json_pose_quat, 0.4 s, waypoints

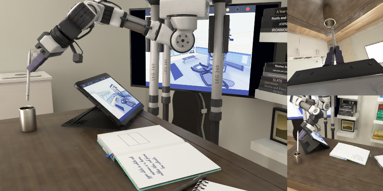R 754 -376 211, 16 -72 -68, 98 21 0, 7. Camera 1479 211 308, -93 -29 -21, -30 96 0
{"arm": {"position": [0.754, -0.376, 0.211], "rotation": [0.314, 0.575, 0.712, -0.251], "gripper": 0.007}}

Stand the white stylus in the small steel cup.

{"arm": {"position": [0.749, -0.386, 0.169], "rotation": [0.315, 0.576, 0.712, -0.250], "gripper": 0.000}}
